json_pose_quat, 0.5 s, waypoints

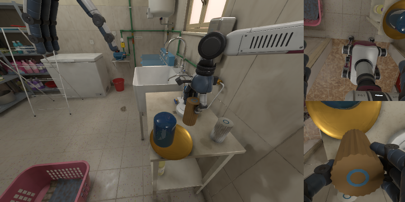R 564 -221 1005, 1 0 -100, 100 -1 1, 51, tips 0 -32 144, 23 30 146, 0 37 147, -23 28 146. L 523 137 1247, 0 0 -100, 0 -100 0, 126, tips 0 76 145, 23 -74 147, 0 -74 147, -23 -74 147. Camera 235 -8 1277, 81 -7 -58, -9 -100 0
{"right": {"position": [0.564, -0.221, 1.005], "rotation": [0.005, 0.710, 0.704, 0.002], "gripper": 0.051, "thumb": [0.000, -0.032, 0.144], "index": [0.023, 0.030, 0.146], "middle": [0.000, 0.037, 0.147], "ring": [-0.023, 0.028, 0.146]}, "left": {"position": [0.523, 0.137, 1.247], "rotation": [0.000, 1.000, 0.000, 0.000], "gripper": 0.126, "thumb": [0.000, 0.076, 0.145], "index": [0.023, -0.074, 0.147], "middle": [0.000, -0.074, 0.147], "ring": [-0.023, -0.074, 0.147]}}

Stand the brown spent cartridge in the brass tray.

{"right": {"position": [0.529, -0.197, 0.957], "rotation": [0.002, 0.712, 0.702, 0.000], "gripper": 0.036, "thumb": [0.000, -0.010, 0.137], "index": [0.023, 0.019, 0.144], "middle": [0.000, 0.016, 0.143], "ring": [-0.023, 0.020, 0.144]}, "left": {"position": [0.522, 0.137, 1.248]}}
